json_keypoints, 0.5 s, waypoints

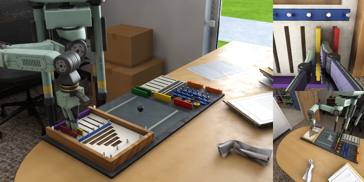R 659 -20 50, 0 0 -100, 62 -79 0, 5. Base. Camera 1732 -3 668, -89 18 -42, 21 98 -1
{"arm": {"points": [658.6, -19.7, 170.4, 650.9, -9.8, 50.4, 666.4, -29.3, 50.4]}, "base": [0.0, 0.0, 0.000]}

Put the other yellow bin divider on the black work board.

{"arm": {"points": [658.5, -19.9, 224.3, 652.3, -11.8, 104.3, 664.7, -27.5, 104.3]}, "base": [0.1, 0.0, 0.000]}
